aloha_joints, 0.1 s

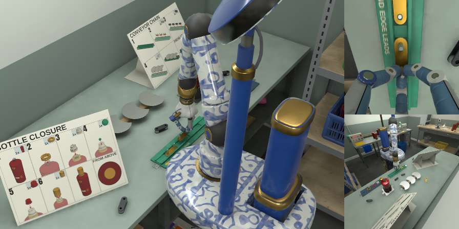R joints 26 25 -9 137 11 19 -11, 316 -174 59, -1 0 -100, 83 -55 -1, 3, tips 0 -9 146, 10 5 146, -8 5 147. Torso joints 535. Base. Camera -427 945 1253, 45 -62 -64, -81 -59 0
[0.448, 0.437, -0.162, 2.385, 0.200, 0.339, -0.196, 0.02, 0.000, -0.009, 0.146, 0.010, 0.005, 0.146, -0.008, 0.005, 0.147, 0.535, 0.000, 0.000, 0.000]

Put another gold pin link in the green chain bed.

[0.476, 0.463, -0.154, 2.371, 0.207, 0.328, -0.214, 0.00, 0.001, -0.003, 0.143, 0.001, 0.001, 0.142, 0.000, 0.000, 0.143, 0.535, 0.000, 0.000, 0.000]
